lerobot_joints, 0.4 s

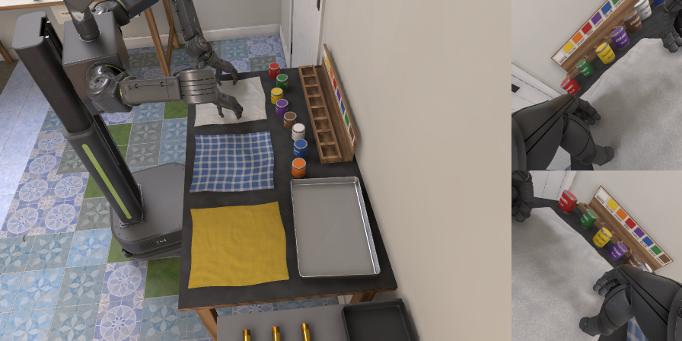R joints 109 34 -133 131 43 -71 123, 441 -132 19, 0 0 -100, 98 -19 0, 46, tips 13 10 104, 18 68 106, 3 69 105, -10 69 102, -24 70 92. L joints 105 28 -127 120 43 -57 102, 478 56 20, 0 0 -100, -98 20 0, 46, tips 13 -10 104, 18 -68 106, 3 -69 105, -10 -69 102, -23 -70 92. Torso joints 636. Base. Camera 281 -1178 998, 14 60 -79, 95 -29 -5
{"right_j1.pos": 109.3, "right_j2.pos": 34.2, "right_j3.pos": -133.3, "right_j4.pos": 131.3, "right_j5.pos": 42.5, "right_j6.pos": -71.2, "right_j7.pos": 122.7, "right_grip.pos": 57, "right_thumb_x.pos": 12.7, "right_thumb_y.pos": 10.4, "right_thumb_z.pos": 104.5, "right_index_x.pos": 17.6, "right_index_y.pos": 68.3, "right_index_z.pos": 105.6, "right_middle_x.pos": 3.4, "right_middle_y.pos": 69.0, "right_middle_z.pos": 105.3, "right_ring_x.pos": -10.4, "right_ring_y.pos": 69.2, "right_ring_z.pos": 102.3, "right_little_x.pos": -23.5, "right_little_y.pos": 70.2, "right_little_z.pos": 92.1, "left_j1.pos": 105.4, "left_j2.pos": 27.6, "left_j3.pos": -127.0, "left_j4.pos": 119.9, "left_j5.pos": 43.3, "left_j6.pos": -57.2, "left_j7.pos": 101.8, "left_grip.pos": 57, "left_thumb_x.pos": 12.9, "left_thumb_y.pos": -10.4, "left_thumb_z.pos": 104.5, "left_index_x.pos": 17.6, "left_index_y.pos": -68.3, "left_index_z.pos": 105.5, "left_middle_x.pos": 3.4, "left_middle_y.pos": -68.9, "left_middle_z.pos": 105.3, "left_ring_x.pos": -10.4, "left_ring_y.pos": -69.4, "left_ring_z.pos": 102.2, "left_little_x.pos": -22.8, "left_little_y.pos": -70.4, "left_little_z.pos": 91.7, "t1.pos": 636.3, "forward.pos": 0.0, "left.pos": 0.0, "turn_left.pos": 0.0}

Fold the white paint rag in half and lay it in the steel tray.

{"right_j1.pos": 108.5, "right_j2.pos": 34.0, "right_j3.pos": -133.5, "right_j4.pos": 131.0, "right_j5.pos": 41.8, "right_j6.pos": -71.3, "right_j7.pos": 123.1, "right_grip.pos": 57, "right_thumb_x.pos": 12.7, "right_thumb_y.pos": 10.1, "right_thumb_z.pos": 104.5, "right_index_x.pos": 17.6, "right_index_y.pos": 68.5, "right_index_z.pos": 105.6, "right_middle_x.pos": 3.4, "right_middle_y.pos": 68.8, "right_middle_z.pos": 105.3, "right_ring_x.pos": -10.5, "right_ring_y.pos": 68.7, "right_ring_z.pos": 102.3, "right_little_x.pos": -23.5, "right_little_y.pos": 70.2, "right_little_z.pos": 92.1, "left_j1.pos": 104.6, "left_j2.pos": 27.6, "left_j3.pos": -127.1, "left_j4.pos": 119.6, "left_j5.pos": 42.4, "left_j6.pos": -57.2, "left_j7.pos": 102.2, "left_grip.pos": 57, "left_thumb_x.pos": 12.9, "left_thumb_y.pos": -10.1, "left_thumb_z.pos": 104.5, "left_index_x.pos": 17.6, "left_index_y.pos": -68.5, "left_index_z.pos": 105.5, "left_middle_x.pos": 3.4, "left_middle_y.pos": -68.7, "left_middle_z.pos": 105.3, "left_ring_x.pos": -10.4, "left_ring_y.pos": -68.8, "left_ring_z.pos": 102.2, "left_little_x.pos": -22.7, "left_little_y.pos": -70.4, "left_little_z.pos": 91.7, "t1.pos": 636.3, "forward.pos": 0.0, "left.pos": 0.0, "turn_left.pos": 0.0}
